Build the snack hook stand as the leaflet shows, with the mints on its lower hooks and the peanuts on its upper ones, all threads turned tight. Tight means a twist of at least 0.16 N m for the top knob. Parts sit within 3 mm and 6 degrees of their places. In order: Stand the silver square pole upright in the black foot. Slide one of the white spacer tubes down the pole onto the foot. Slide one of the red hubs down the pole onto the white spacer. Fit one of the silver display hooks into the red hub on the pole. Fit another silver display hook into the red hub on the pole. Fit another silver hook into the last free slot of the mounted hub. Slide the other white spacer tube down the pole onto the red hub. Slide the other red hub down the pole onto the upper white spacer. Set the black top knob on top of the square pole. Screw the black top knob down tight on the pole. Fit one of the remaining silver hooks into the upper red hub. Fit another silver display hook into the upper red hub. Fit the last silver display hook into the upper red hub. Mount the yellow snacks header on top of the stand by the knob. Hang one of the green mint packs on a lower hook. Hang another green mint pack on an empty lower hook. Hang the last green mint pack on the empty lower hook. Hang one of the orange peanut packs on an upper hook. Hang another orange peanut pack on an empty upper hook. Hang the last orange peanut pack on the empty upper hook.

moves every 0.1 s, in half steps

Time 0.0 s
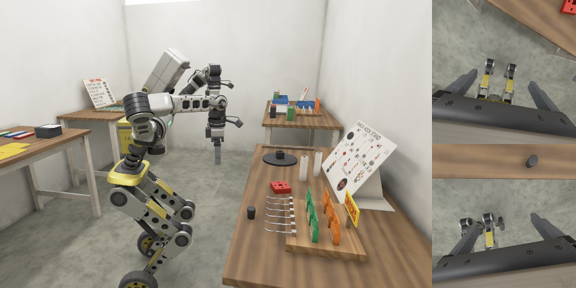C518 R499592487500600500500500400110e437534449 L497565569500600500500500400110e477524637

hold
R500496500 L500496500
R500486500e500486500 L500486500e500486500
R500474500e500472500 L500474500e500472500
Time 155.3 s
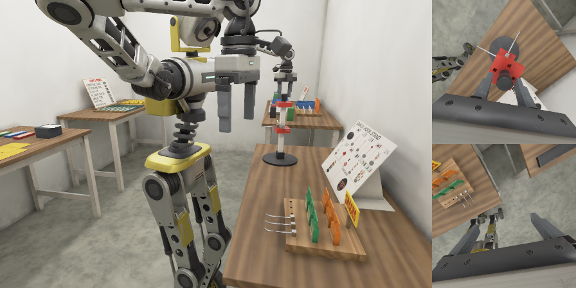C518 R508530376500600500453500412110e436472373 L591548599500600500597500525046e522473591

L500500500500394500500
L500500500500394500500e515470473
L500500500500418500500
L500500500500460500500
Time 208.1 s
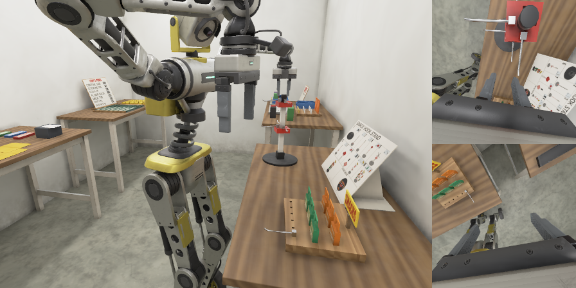C518 R508531376500600500453500412110e436472372 L582542571501600502598499481034e515483598

L463528397485532504500
L467534399489532503500
L472538400494532503500
L476540399496532501500
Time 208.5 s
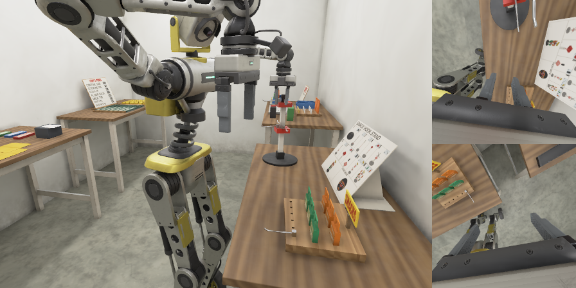C518 R508531376500600500453500412110e436472373 L574549548498600495591500458034e522488599

L479542401499532501500
L482544404500530500500
L485546407500530500500
L487544412501528499500e601644456
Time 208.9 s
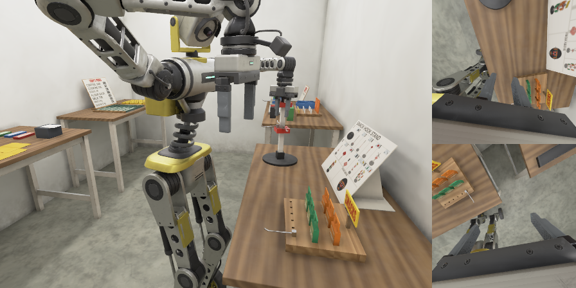C518 R508531376500600500453500412110e436472373 L570560525496600496577500436034e542507596

L487546412503528497500e591650432
L487546407503530494500
L487550404503530494500e569596403
L487550404504530493500e562554404
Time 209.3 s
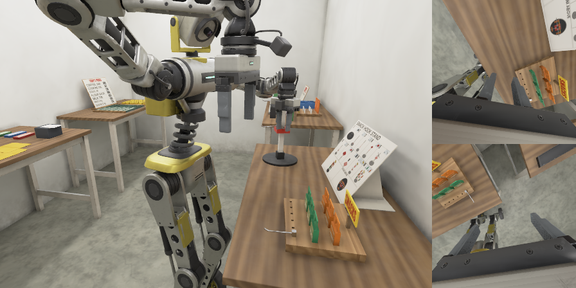C518 R508531376500600500453500412110e436472373 L567569508499600498563499423034e560534578

L487550404504532493500e557528404
L487550404504532493500e551514405
L489552405504530493500e541514403
L487552407503530491500e527524401
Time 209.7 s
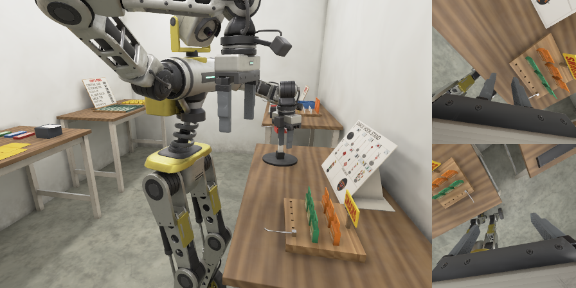C518 R508530376500600500453500412110e436472373 L565580487504600502544500410034e571539556

L487552407504530490500e516532401
L487554407503530489500e507532401
L486554405501530490500
L486552405500528489500
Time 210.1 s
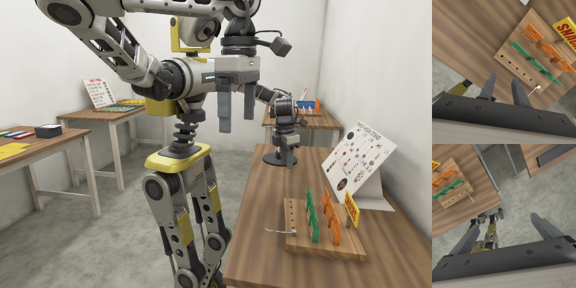C518 R508531376500600500453500412110e436472373 L562593464514599503519500402034e573546534

L486552405501528487500
L483552405501528487500
L480552406498528487500
L479554407498528487500e471510418
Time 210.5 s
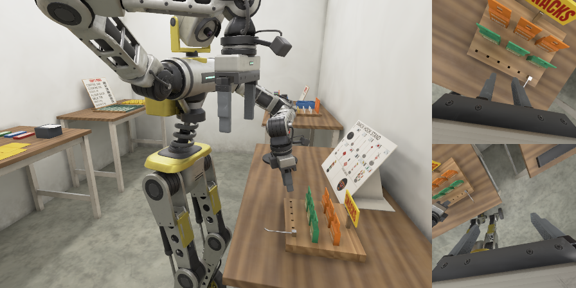C518 R508531376500600500453500412110e436472373 L558603445523597500501500400034e568550514

L479554407497528486500e463510417
L477554406496526485500e452520423
L476548418497522486500
L479538438497518489500
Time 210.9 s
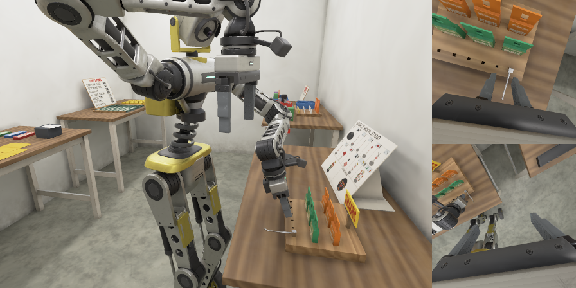C518 R508531376500600500453500412110e436472373 L553615424535594493480500402034e559553497

L488524463497512492500
L494512486
hold
hold
hold
